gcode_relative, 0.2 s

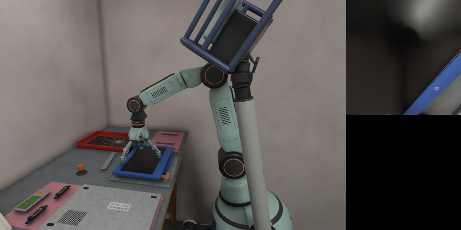R 406 -8 18, -1 0 -100, 100 -1 -1, 142, tips 0 -95 138, 84 48 137, -85 49 136. Base. Camera 123 760 435, 16 -95 -26, -99 -17 2

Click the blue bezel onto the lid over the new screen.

G91 G1 X-0.3 Y0.2 Z3.4
M100 (thumb) 0.0 -3.6 -2.4
M100 (index) 2.6 1.8 -2.2
M100 (middle) -2.3 1.1 -1.7
